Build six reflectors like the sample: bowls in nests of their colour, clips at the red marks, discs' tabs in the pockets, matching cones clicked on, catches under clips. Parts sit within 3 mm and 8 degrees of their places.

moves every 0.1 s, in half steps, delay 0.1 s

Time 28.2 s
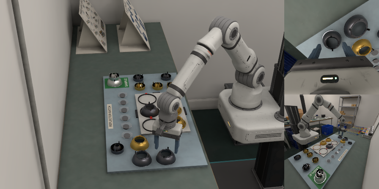C532 R522771576500600501405500532072e578663630

R498522501
R500518500
R500512500
hold
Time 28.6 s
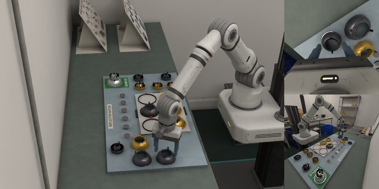C532 R522775576500600501405500532072e577664629

hold
R502500499500500500482
hold
hold
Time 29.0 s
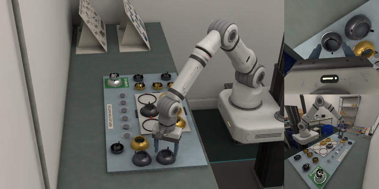C532 R522775576500600501405500532061e577664629

hold
hold
hold
R496492521500496500496
R489484543500490500500
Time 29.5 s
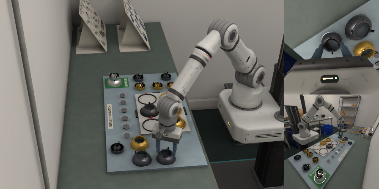C532 R522775577500600501405500531057e577664630

R481478575497482499500
R476478596500476500500
R475482609500474500500
R476484611500474500500
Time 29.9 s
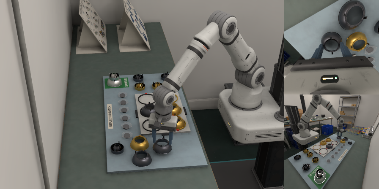C532 R517771594500600500401500516057e577658640

R474486612500476500500
R474488610502474499500
R476490605503476501500
R479494597503478501500
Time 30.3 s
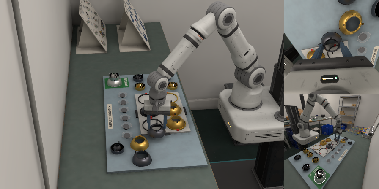C532 R512769616500600500400500499057e577654651

R483496574500482500500
R488500550500488500500
R493504526500494500500
R497504514502496499500
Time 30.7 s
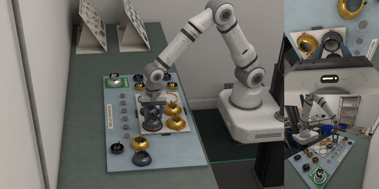C532 R509769628500600500401500490057e577653656

R499502507
hold
hold
hold
hold
